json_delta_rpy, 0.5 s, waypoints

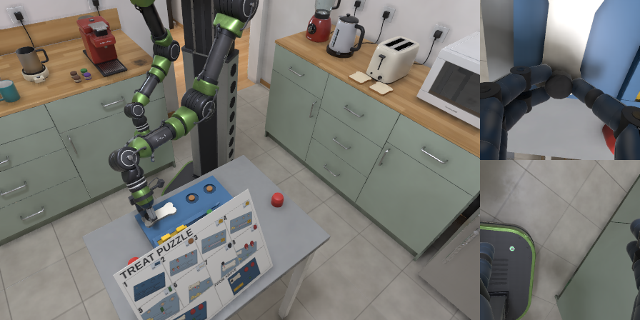R 278 -205 720, 32 -22 -92, 21 -93 29, 126, tips 0 -75 146, 12 74 147, -12 74 147. L 653 175 916, -1 -1 -100, 40 92 -1, 17, tips 0 18 144, 12 -16 146, -12 -16 146. Base. Camera 1088 693 1826, -65 -27 -71, -43 90 4

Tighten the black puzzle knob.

{"right": {"position": {"x": 0.2, "y": -0.1, "z": -0.1}, "thumb": {"thumb_x": 0.0, "thumb_y": 0.1, "thumb_z": 0.0}, "index": {"index_x": 0.0, "index_y": -0.1, "index_z": 0.0}, "middle": {"middle_x": 0.0, "middle_y": -0.1, "middle_z": 0.0}}, "left": {"position": {"x": 1.3, "y": -0.4, "z": 0.9}, "rotation": {"roll": 0.4, "pitch": -0.7, "yaw": -58.2}, "grip": 0.02, "thumb": {"thumb_x": 0.0, "thumb_y": -4.1, "thumb_z": -1.1}, "index": {"index_x": 0.0, "index_y": 3.2, "index_z": -1.1}, "middle": {"middle_x": 0.0, "middle_y": 3.1, "middle_z": -1.1}}, "base": {"forward": 0.0, "left": -0.1, "turn_left": 0.0}}
